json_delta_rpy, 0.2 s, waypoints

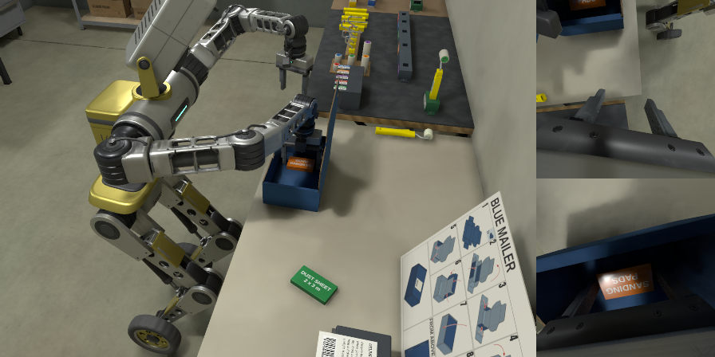R 419 155 795, 0 0 -100, 100 1 0, 96. L 351 353 940, 0 0 -100, -94 33 0, 70. Base. Camera 579 -882 1658, -19 72 -66, 97 24 -1

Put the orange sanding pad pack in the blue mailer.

{"right": {"position": {"x": 0.0, "y": 0.0, "z": -0.1}, "rotation": {"roll": 0.0, "pitch": -0.1, "yaw": -0.1}, "grip": 0.92}, "left": {"position": {"x": 0.1, "y": -0.3, "z": 0.2}, "rotation": {"roll": -0.1, "pitch": 0.0, "yaw": 0.1}}}
